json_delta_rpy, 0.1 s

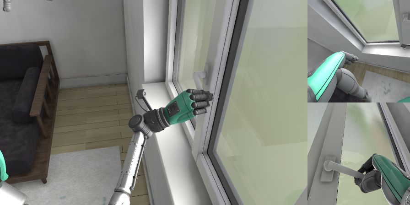R 570 -465 1294, 82 -56 -8, -19 -40 89, 0, tips 12 39 122, 18 46 123, 6 47 63, -10 42 58, -21 40 53. L 357 -37 1535, 0 0 -100, -100 0 0, 96, tips 15 12 123, 21 -106 124, 4 -106 125, -13 -107 122, -28 -104 102. Camera 10 -645 1704, 66 44 -61, 56 -83 1

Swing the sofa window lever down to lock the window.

{"right": {"position": {"x": 1.7, "y": 2.8, "z": -5.1}, "rotation": {"roll": 2.9, "pitch": -2.6, "yaw": -0.2}, "thumb": {"thumb_x": -1.7, "thumb_y": -0.6, "thumb_z": 1.6}, "index": {"index_x": -0.1, "index_y": -2.2, "index_z": -2.6}, "ring": {"ring_x": -0.1, "ring_y": 1.6, "ring_z": -1.3}}, "left": {"position": {"x": 0.0, "y": 0.1, "z": 0.0}}}
